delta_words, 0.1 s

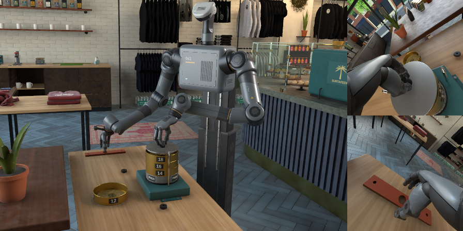R -420 702 2028, -7 100 -4, -33 1 94, 72, tips 17 2 123, 28 91 124, 6 91 124, -17 91 121. L -46 514 1579, 0 100 -2, 84 1 54, 16, tips 17 -29 123, 25 -61 125, 6 -64 125, -13 -55 121. Base. Camera 746, 0 23 97, 100 -2 0

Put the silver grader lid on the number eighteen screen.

R right 0 open 1t500500500i500500500m500500500r500500500 L down 5 tipnear 1 close 15t506465485i498521491m500515494r500500500 B500500500
